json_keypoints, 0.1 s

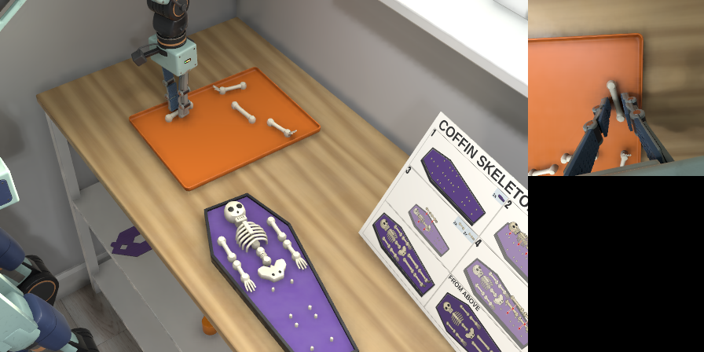R 543 105 831, 0 0 -100, -19 98 0, 23. Base. Camera -65 -1081 1930, 41 57 -71, 81 -58 1
{"arm": {"points": [543.0, 104.7, 951.1, 546.8, 83.7, 831.1, 538.7, 126.2, 831.2]}, "base": [0.0, 0.0, 0.000]}

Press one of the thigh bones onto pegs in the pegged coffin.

{"arm": {"points": [542.9, 104.7, 949.1, 546.8, 83.7, 829.1, 538.7, 126.2, 829.2]}, "base": [-0.1, 0.1, 0.000]}
